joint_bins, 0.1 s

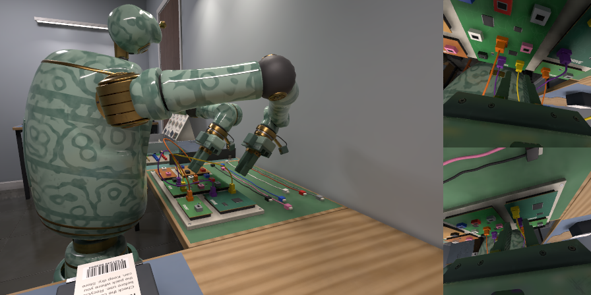R joints 115 27 -118 89 -83 110 16, 432 -148 894, -60 0 -80, -1 -100 0, 25. L joints 97 3 -93 95 -92 104 58, 303 -62 895, -60 -1 -80, 2 -100 0, 25. Torso joints 235. Base. Camera 48 -824 1121, 41 89 -20, 91 -42 1

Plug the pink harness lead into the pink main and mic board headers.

133 133 131 130 127 124 139 58 133 136 131 134 125 126 139 58 128 128 128 128
